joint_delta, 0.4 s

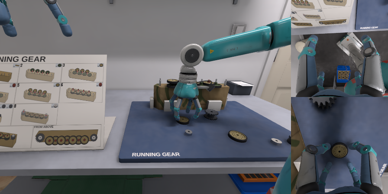R joints 21 85 -35 115 -100 76 122, 347 -451 850, 0 1 -100, -5 100 1, 62, tips 0 -38 123, 38 0 123, 0 38 123, -38 0 123. L joints 110 19 -71 75 -73 97 -10, 415 -52 1112, 0 0 -100, 0 -100 0, 126, tips 0 73 123, 73 0 123, 0 -73 123, -73 0 123. Torso joints 445. Base. Head -43 21. Camera 145 -63 1077, 68 -64 -36, -68 -73 0

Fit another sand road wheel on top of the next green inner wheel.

R497493495496489495501501t500500500i500500500m500499500r500500500 B500500500
